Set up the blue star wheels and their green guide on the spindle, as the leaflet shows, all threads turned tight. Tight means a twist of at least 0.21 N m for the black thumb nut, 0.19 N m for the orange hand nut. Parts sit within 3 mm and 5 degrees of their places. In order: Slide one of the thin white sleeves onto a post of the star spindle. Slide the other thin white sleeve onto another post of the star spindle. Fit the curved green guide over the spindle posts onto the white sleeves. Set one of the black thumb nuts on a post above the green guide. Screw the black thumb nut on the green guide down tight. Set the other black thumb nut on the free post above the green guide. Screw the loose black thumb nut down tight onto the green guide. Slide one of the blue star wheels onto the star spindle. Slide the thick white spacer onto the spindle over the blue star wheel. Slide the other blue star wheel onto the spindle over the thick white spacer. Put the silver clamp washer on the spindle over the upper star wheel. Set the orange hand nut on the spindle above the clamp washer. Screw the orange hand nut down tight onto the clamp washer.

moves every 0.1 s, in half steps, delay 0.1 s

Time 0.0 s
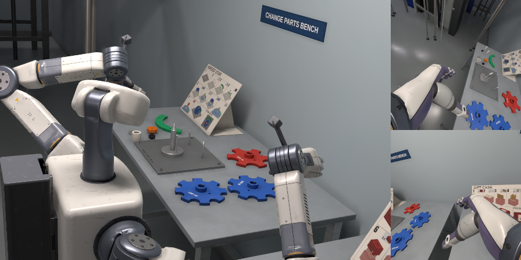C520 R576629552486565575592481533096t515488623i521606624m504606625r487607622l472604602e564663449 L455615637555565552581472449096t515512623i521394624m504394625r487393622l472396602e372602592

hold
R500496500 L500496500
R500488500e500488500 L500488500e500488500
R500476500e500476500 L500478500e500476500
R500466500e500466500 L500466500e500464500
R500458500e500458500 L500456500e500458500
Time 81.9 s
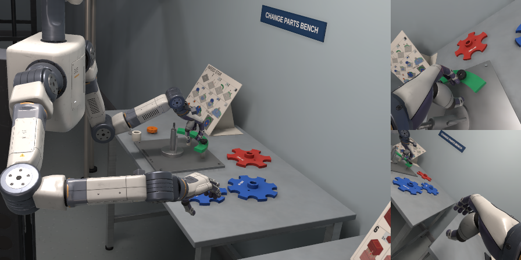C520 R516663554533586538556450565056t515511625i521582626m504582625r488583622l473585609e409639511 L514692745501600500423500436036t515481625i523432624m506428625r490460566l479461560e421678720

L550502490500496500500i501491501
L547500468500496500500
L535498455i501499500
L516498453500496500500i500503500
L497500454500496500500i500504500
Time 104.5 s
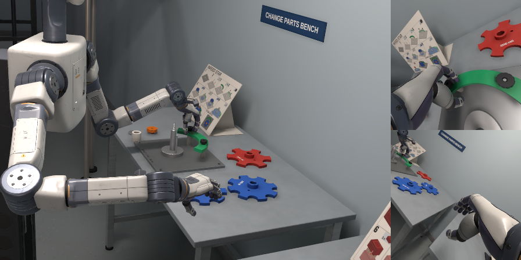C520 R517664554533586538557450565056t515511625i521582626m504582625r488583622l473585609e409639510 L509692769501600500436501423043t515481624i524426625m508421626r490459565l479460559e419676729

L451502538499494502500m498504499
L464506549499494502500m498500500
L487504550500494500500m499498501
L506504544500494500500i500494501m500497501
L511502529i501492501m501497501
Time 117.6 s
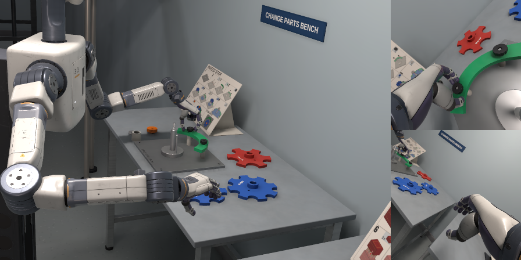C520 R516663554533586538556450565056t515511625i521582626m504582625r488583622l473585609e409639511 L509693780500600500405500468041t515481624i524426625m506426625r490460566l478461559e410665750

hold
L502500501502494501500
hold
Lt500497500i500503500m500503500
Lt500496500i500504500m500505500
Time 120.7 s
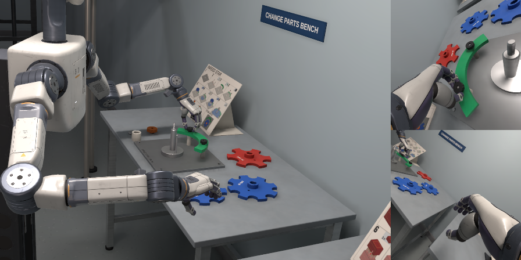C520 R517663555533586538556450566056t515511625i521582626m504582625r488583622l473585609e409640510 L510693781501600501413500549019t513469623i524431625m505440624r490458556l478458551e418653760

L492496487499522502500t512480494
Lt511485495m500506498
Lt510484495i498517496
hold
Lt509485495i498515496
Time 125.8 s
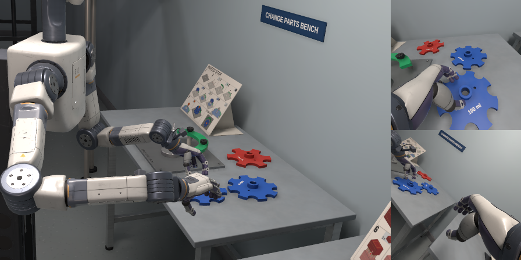C520 R517664554533586538556450565056t515511625i521582626m504582625r488583622l473585609e409640511 L518700674534587464427500431056t514489625i524418625m506418625r490460566l479461560e411683709

L500500500
L503506499e502498505
L506520494498500499500e509496516
L511532487e515496518
L512538485e515496512
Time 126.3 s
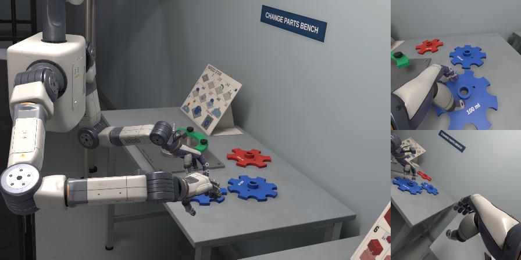C520 R516663554533586538556450565056t515511625i521582626m504582625r488583622l473585609e409639511 L519703673535586463427500431056t514489625i524418625m506418625r490460566l479461560e412682711

L512534485e518496510
L511528487e518494510
L507518492e514496509
L503510497
hold
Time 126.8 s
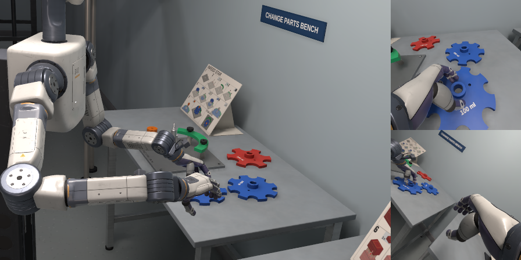C520 R516663554533586538556450565056t515511625i521582626m504582625r488583622l473585609e409640510 L522709670535586464427501431056t514489625i524418625m506418624r490460566l479461560e416681714

hold
Lt501488500i500510500m500509501
Lt501486500i500512500m500511501
Li500512500m500511501
Lt500500499i500505500m499505500
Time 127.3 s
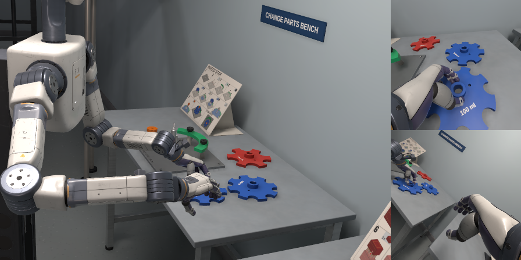C520 R516663554533586538556450565056t515511625i521582626m504582625r488583622l473585609e409640510 L522709670535586464427501431039t515480625i524427626m507426625r490460566l479461560e416681714

Lt500496499i499502500m499502500
Lt501480495i498509498m499508497r500499498l500499498
Lt503466490i498516496m499514496r500500497l501500497
Lt504460485i498519494m499517494l501500497
Lt504462486r500500497l501500497
Li498520494m499517494r500500497
Lt504464487m499517495l500500498
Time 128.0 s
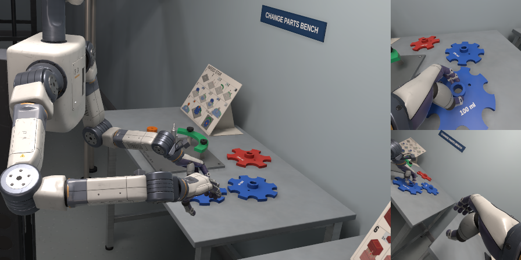C520 R516663554533586538556450565056t515511625i521582626m504582625r488583622l473585609e409640510 L522710670535586464427501431036t515478624i524428625m507427624r491460563l479461556e416681714

Lt504466488i498519495m499516495r499500497l500500498
Lt504468490i498517496m499514496l500500498
L499500502t503471491i498516496m499513497r500499497l500499498
L499490504499502502500t503472492m499512497l500499498
L496472511499504502500t503474493i498514497m499511497r500499498
L490450530500508500500t503480496i498511498m500509498l500499499
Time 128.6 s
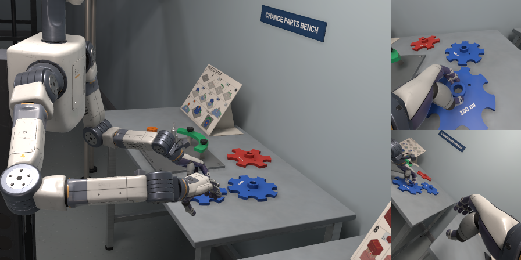C520 R517664554533586538556450565056t515511625i521582626m504582625r488583622l473585609e409640510 L522709670534586463427500432036t514478624i524427625m506427625r490459558l479460552e416681714

L480432550500512500500t503478494i498512497r499499499l500499499
L474426569500514500500t503476494i498513497m500510497
L470422581500514500500t503475493i498514497m499511497r500499499l500499499e482466595
L468428586500514500500t503473492i498515496m499512496r500498499e480456601
L469426589498514499500
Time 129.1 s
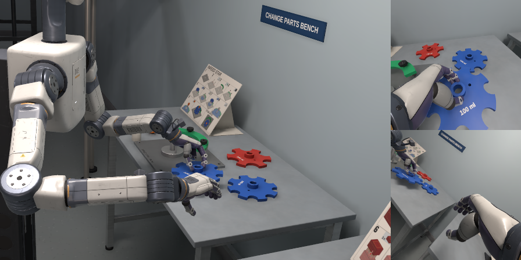C520 R517663554533586538556450565056t515511625i521582626m504582625r488583622l473585609e409639511 L516691686530587460420500440036t514478624i523427626m506427625r490458556l478458551e413674735

L467430588498514499500m500512496
L467432590501514498500t504472492m500513496
L465434594501516498500i499516496
L465438594500516500500
L465440596500514500500
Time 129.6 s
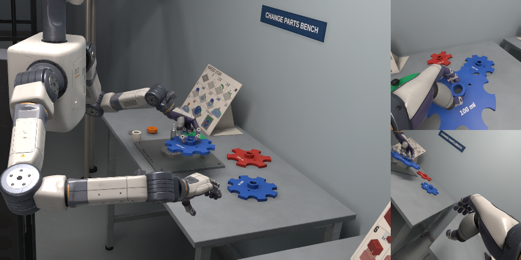C520 R517663554533586538556450565056t515511625i521582626m504582625r488583622l473585609e409640511 L508676707526586456413501450036t514478625i523428625m506428625r490457556l478458550e404661755

L465444594500514500500
L465448596500516500500
L463452600500516500500
L463464601500516500500
L466480598500516500500t504473492i498515496m500512496
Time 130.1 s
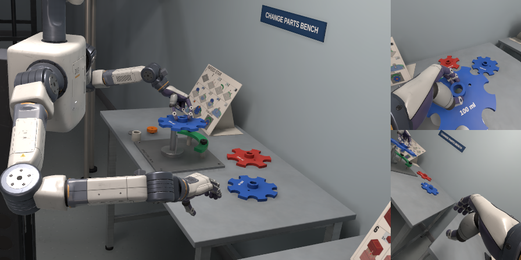C520 R517663554533586538556450565056t515511625i521582626m504582625r488583622l473585609e409640511 L498662732519586453407501463036t514478625i524428625m506428625r490457556l478458550e389642769

L471502583500516500500
L478522562500512500500
L488538536500508500500
L494538517501506498500
L497528503
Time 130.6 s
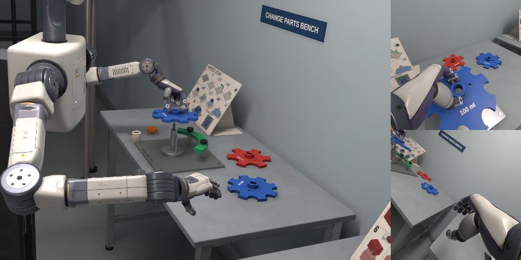C520 R517663554533586538556450565056t515511625i521582626m504582625r488583622l473585609e409640511 L492664751514586451403501474036t514479625i524428625m506428625r490457556l478458550e381642767

L500512500
L500504500
hold
L500500500
hold
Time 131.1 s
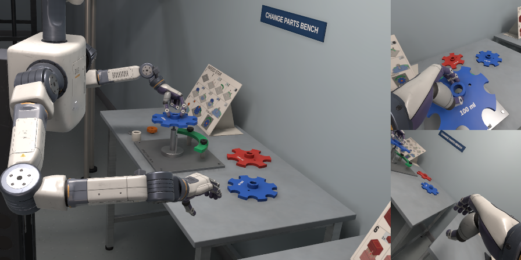C520 R517663554533586538556450565056t515511625i521582626m504582625r488583622l473585609e409639511 L491668752514586451403501476036t514479625i524428625m506428625r490457556l478458550e380644766

hold
L500504500503500503500
L498510499507498505500
L498516499
L498520499504500501500
L500532500504500501500
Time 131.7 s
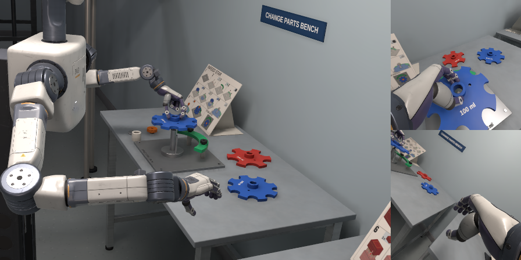C520 R517664554533586538556450565056t515511625i521582626m504582625r488583622l473585609e409639511 L491671752512588454403500475036t514479625i524428625m506428625r490457556l478458550e380643766

L500540500
L500534500
L500524500
L500516500
L500518500
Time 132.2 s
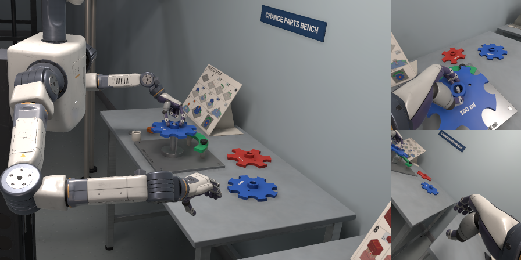C520 R517663554533586538556450565056t515511625i521582626m504582625r488583622l473585609e409639511 L491679752512589455403500475036t514479625i524428625m506428625r490457556l478458550e380645765

L500520500
L500526500
L498538499
L498552499
L500558500
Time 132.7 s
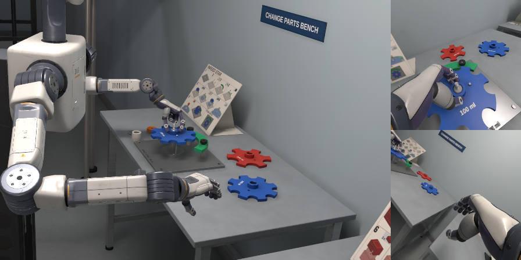C520 R517663554533586538556450565056t515511625i521582626m504582625r488583622l473585609e409639511 L491687752512589455403500475036t514479625i524428625m506428625r490457556l478458550e380647763

L500558500
L500552500
L500544500
L500528500
L498516499
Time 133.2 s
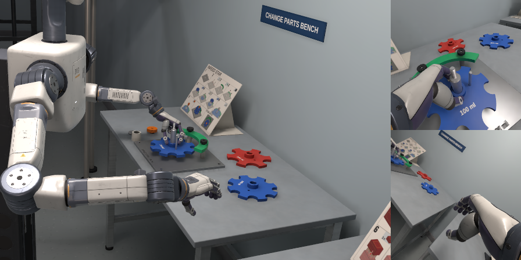C520 R517663554533586538556450565056t515511625i521582626m504582625r488583622l473585609e409639511 L491701752512589455403500475036t514479625i524428625m506428625r490457556l478458550e380653759

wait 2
L500502500
hold
L500504500t503479494i498512497m500509497
Lt501493499i499504499m500503499
Lt500501500i500499500m500499500
Lt500503500i500497500m500497500
Lt500504500i500495500m500495500
Lt500507500i500492500m500492501r500502504l500502504
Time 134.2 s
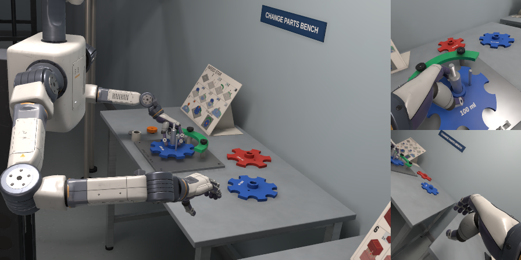C520 R516664554533586538556450565056t515511625i521582626m504582625r488583622l473585609e409639511 L491702752512589455403500475040t515481625i524426625m507426625r490457556l478458550e380653759

Lt500505500i500496500m499491501r500501503l500501503
Lt500502500m499491501r500502507l501502506
Lm499493501r500501504l501501502
Lm499494501r500500504l500500502
Lr500500502l500500502
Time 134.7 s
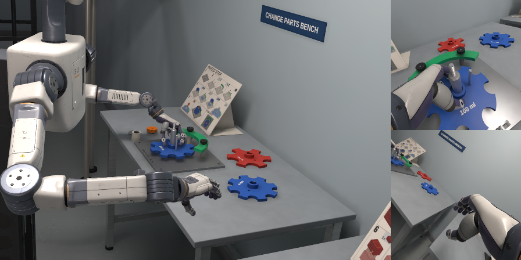C520 R516663554533586538556450565056t515511625i521582626m504582625r488583622l473585609e409639511 L491702752512589455403500475052t515486625i524420625m506419625r490459562l479460556e380653759

Lr500500502
Lm499497501r500500502
L500500500t501502500i500497500m499494501r500500502l500500502
L500484500r500501501
L500462500t500502500i500498500m500495501r500501501l501500501
L502438501m501503500
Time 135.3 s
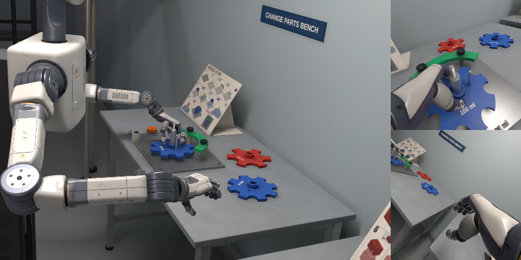C520 R517664554533586538556450565056t515511625i521582626m504582625r488583622l473585609e409639510 L491700752512589455403500475058t515488625i524418625m505412626r490460566l478460559e380653759

L500424500m501505500
L500418500
L500420500m500503500
L497434501497498501500
L489450507497494501500
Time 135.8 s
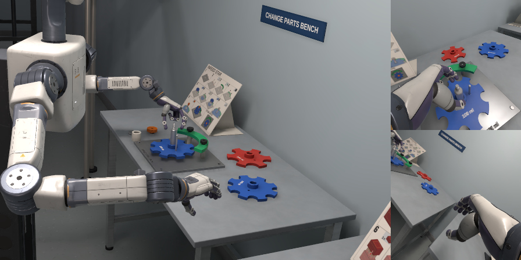C520 R517663554533586538556450565056t515511625i521582626m504582625r488583622l473585609e409639510 L491680752512589455403500474056t515488625i524418625m506417626r490460566l479460559e380647764

L468468525498486499500
L446482545498478499500e441502475
L425498559498472499500e425506461
L413506567498470499500
L409518572498470499500
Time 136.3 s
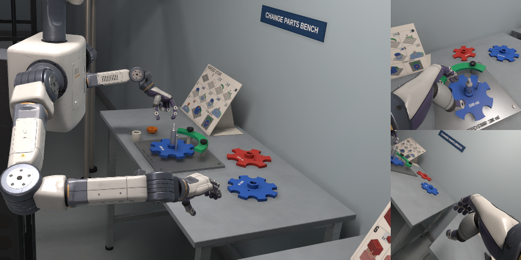C520 R517663554533586538556450565056t515511625i521582626m504582625r488583622l473585609e409639511 L479675762520588457409500458056t515488625i524418625m506418626r490460566l479460559e369646760

L411524573500472500500
L412532571500472500500
L414534570498472499500
L415542568498470499500
L418550565500470500500
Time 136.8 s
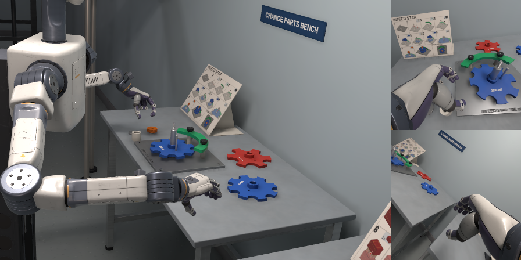C520 R517663554533586538556450565056t515511625i521582626m504582625r488583622l473585609e409640511 L456682781532587462424500436056t515488625i524418625m506418626r490460566l479460559e351649745

L430560556500472500500
L444566546498474499500
L469560527500480500500
L490546509500486500500
L500526500
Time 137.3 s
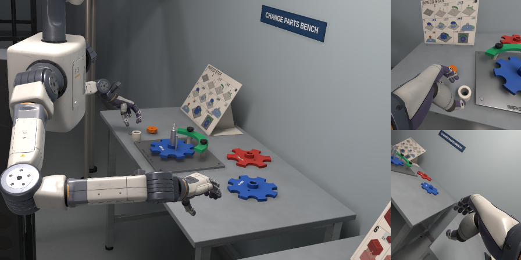C520 R516663554533586538556450565056t515511625i521582626m504582625r488583622l473585609e409639511 L442697793540587470439500420056t515488625i524418625m506418626r490460566l479460559e347653734

L501510498
hold
hold
hold
L508514496
L515528493
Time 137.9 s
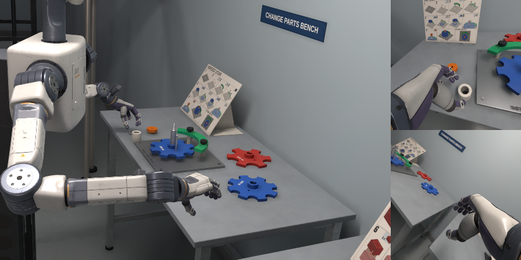C520 R517663554533586538556450565056t515511625i521582626m504582625r488583622l473585609e409639511 L442699792540587470441500419056t515488625i524418625m506418626r490460566l479460559e347655732

L518538489
L517536489503500499500
L514530490
L511522493
L506512496
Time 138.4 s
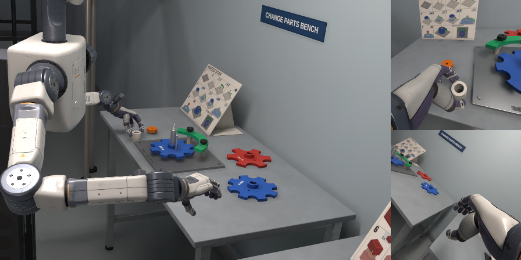C520 R517663554533586538556450565056t515511625i521582626m504582625r488583622l473585609e409639510 L447708790541587471441501419056t515488625i524418625m506418626r490460566l479460559e350659730

hold
hold
Lt500495500i500506500m500507500
Lt500489500i500512500m500512500
Lt500493500i500507500m500507500
Lt501490498i499504499m500504498r500500499
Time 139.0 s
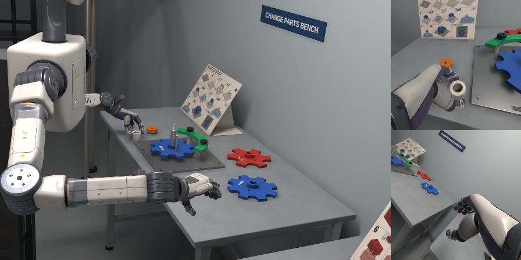C520 R517663554533586538556450565056t515511625i521582626m504582625r488583622l473585609e409639510 L447709790541587471441501419045t515484625i524424625m506424626r490460566l479460559e351659730

Lt502479495i499509498m500509496r500500497l500500498
Lt503468490i498515496m500516494
Lt502468489i499517496m499517494r500500497l501500497
Li498517496m499518495r500500497
Lt502471491m499517495r500500497l501500498
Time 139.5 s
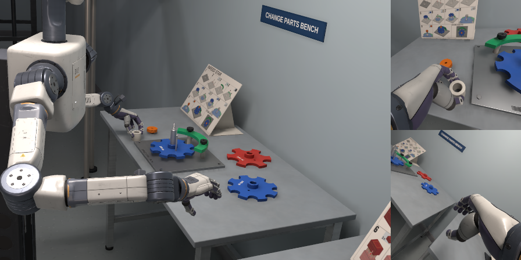C520 R517663554533586538556450565056t515511625i521582626m504582625r488583622l473585609e409639510 L447709790541587471441501419036t516478624i524427625m506427625r490460563l479460557e351659730

Lt502473492i498515497m500516495r500500497l500500498
Lt502476493i499513497m500513496r500500497l500500498
L500498500t501481495i499509498m500510497l500500498
L500488500t500484497i499508499m500508498r500499497l500499498
L503476499t500486497i499507499l500499498
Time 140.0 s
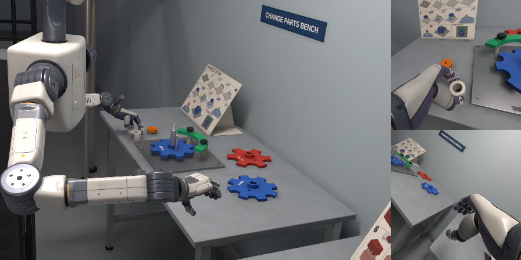C520 R517663554533586538556450565056t515511625i521582626m504582625r488583622l473585609e409639511 L447709790541587471441501419036t515479624i524428625m506427625r490460559l479460554e351659730

L509458493t500486497
L519442483t501486497i500506499m500507498r499499499l500499499
L533428471t501485497m500508498
L546422459t501484497i499507499r500498499
L555422451i499508498
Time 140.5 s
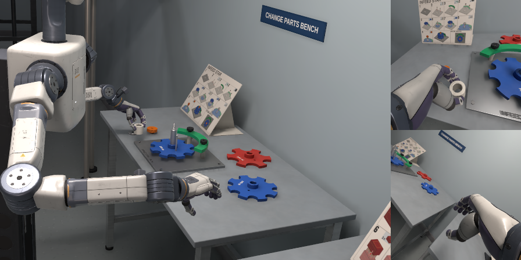C520 R516663554533586538556450565056t515511625i521582626m504582625r488583622l473585609e409639511 L452695785541587471441501419037t515479624i524428625m506427625r490459556l478459551e351658732

L560428449m500509497r500498499
L563434446
L566436443
L570440439t501482496
L570444439t501481496
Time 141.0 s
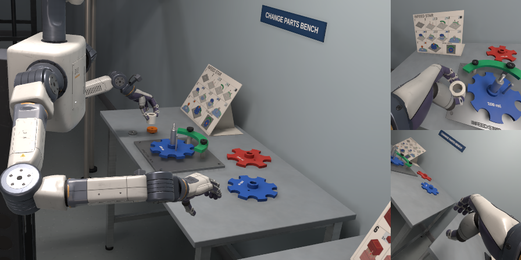C520 R517663554533586538556450565056t515511625i521582626m504582625r488583622l473585609e409639510 L467678772541587471441501419037t515480624i524429625m506428625r490457556l478458551e358661737

L570448438
L572454438
L566466443
L557478450
L540494463e545502518
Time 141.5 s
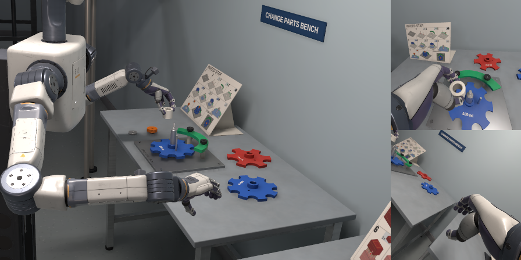C520 R517664554533586538556450565056t515511625i521582626m504582625r488583622l473585609e409639510 L485666757541587471441501419037t515480624i524428625m506428625r490457556l478458551e377664746

L524508479e521502507
L510514489
L503512497
hold
L500504500
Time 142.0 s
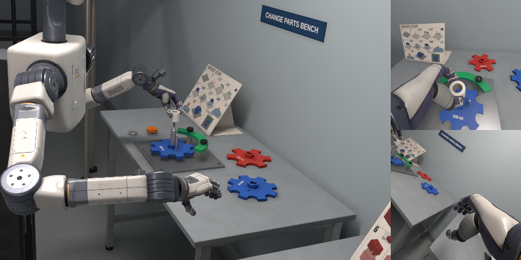C520 R517663554533586538556450565056t515511625i521582626m504582625r488583622l473585609e409640510 L491667751541587471441501419037t515480624i524428625m506428625r490457556l478458551e383665747

hold
hold
hold
L499510502
L501524504499500502500
L501540503
